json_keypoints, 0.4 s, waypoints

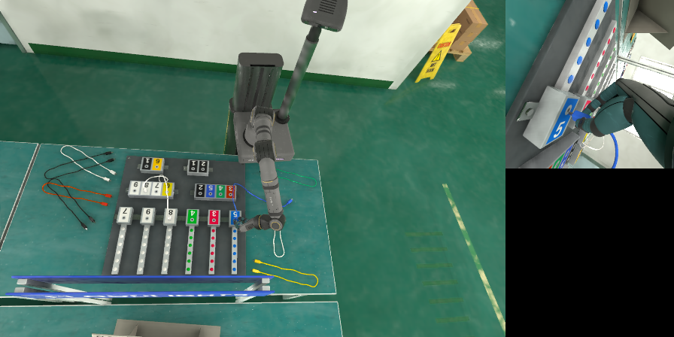R 474 -149 64, -70 -42 -58, 59 -80 -13, 2, tips 14 29 105, 13 49 105, 6 37 53. Base. Camera 863 -327 1366, -44 20 -88, 14 98 15
{"arm": {"points": [558.3, -98.0, 133.6, 468.0, -139.8, 65.5, 480.8, -157.2, 62.8], "thumb": [13.8, 28.8, 104.9], "index": [13.2, 48.7, 105.4], "middle": [5.7, 37.5, 52.7]}, "base": [0.0, 0.0, 0.000]}

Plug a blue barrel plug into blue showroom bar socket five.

{"arm": {"points": [558.4, -98.6, 139.8, 468.3, -140.1, 71.5, 480.5, -156.9, 68.8], "thumb": [14.6, 38.8, 101.6], "index": [14.3, 40.3, 102.4]}, "base": [0.2, 0.0, 0.000]}
